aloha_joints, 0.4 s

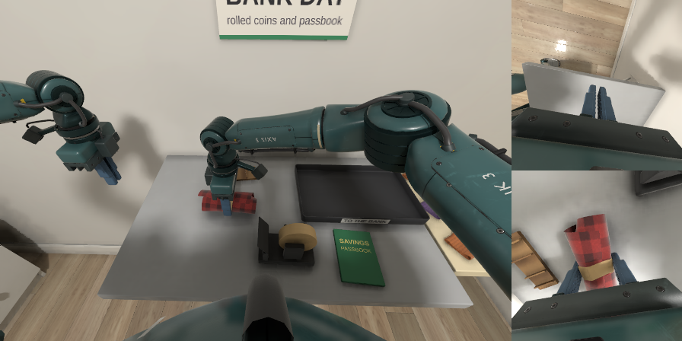R joints 92 -6 -110 67 -80 72 -18, 466 87 812, -1 -1 -100, -100 1 1, 52. L joints 109 64 -114 99 -82 81 -59, 458 356 902, 0 -1 -100, 100 -1 0, 6. Torso joints 334. Base. Camera 112 3 1267, 72 3 -69, 4 -100 0
[1.900, 1.119, -1.995, 1.720, -1.435, 1.422, -1.025, 0.05, 1.597, -0.110, -1.924, 1.164, -1.395, 1.262, -0.316, 0.47, 0.334, 0.000, 0.000, 0.000]

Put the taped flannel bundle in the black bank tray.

[1.900, 1.120, -1.995, 1.722, -1.436, 1.421, -1.025, 0.07, 1.698, 0.126, -1.903, 1.384, -1.378, 1.294, -0.347, 0.39, 0.335, 0.000, 0.000, 0.000]
